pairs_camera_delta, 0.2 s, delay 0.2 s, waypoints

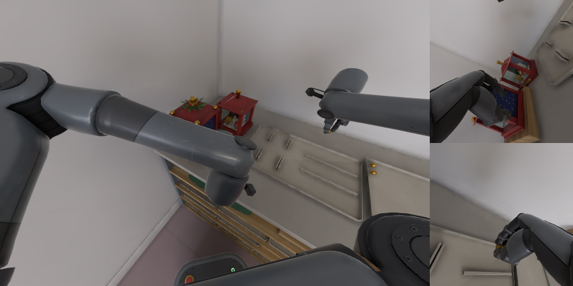R 454 -58 570, 7 77 64, 84 -39 38, 10, tips 16 32 124, 24 57 125, 6 59 124, -13 42 58. L 10 14 500, -32 12 94, -34 91 -23, 17, tips 17 -23 124, 25 -69 125, 6 -44 75, -13 -40 67. Base. Camera 518, 0 -69 -72

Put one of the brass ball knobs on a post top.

R: position x=-73 y=-64 z=+28 rotation rx=+0.2 ry=-8.9 rz=-9.6 grip=-10 thumb thumb_x=+1 thumb_y=+7 thumb_z=-2 index index_x=+0 index_y=-5 index_z=-2 middle middle_x=+0 middle_y=-2 middle_z=-1 ring ring_x=+0 ring_y=+0 ring_z=+0 | L: position x=+0 y=+1 z=+0 rotation rx=-0.1 ry=-0.1 rz=+0.2 grip=-1 thumb thumb_x=+0 thumb_y=+0 thumb_z=-1 index index_x=+0 index_y=+0 index_z=+0 middle middle_x=+0 middle_y=+0 middle_z=+0 ring ring_x=+0 ring_y=+1 ring_z=+0 | base forward=+0 left=+0 turn_left=+0.0
